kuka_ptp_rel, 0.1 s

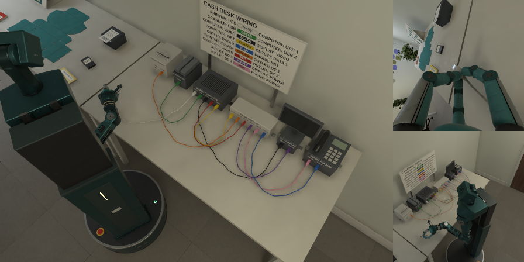R joints 64 -15 119 95 -52 96, 404 -229 90, 86 -17 -47, -47 6 -88, 6, tips 0 -3 145, 13 8 151, -13 7 151. Torso joints 594. Base. Camera -752 -179 1292, 47 -25 -85, -50 -87 -3

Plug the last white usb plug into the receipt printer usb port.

PTP_REL {A1 -1.47, A2 0.82, A3 -1.82, A4 2.53, A5 5.32, A6 -3.32}
GRIP(0.0)
